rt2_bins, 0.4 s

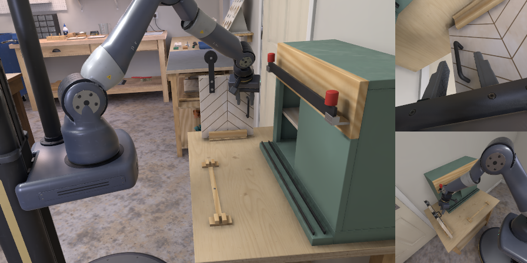R 627 183 178, 25 40 -88, -84 54 1, 40. Base. Camera 126 -831 561, 26 87 -41, 95 -31 -5

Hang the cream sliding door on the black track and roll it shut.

0 136 129 126 129 126 130 162 128 128 128
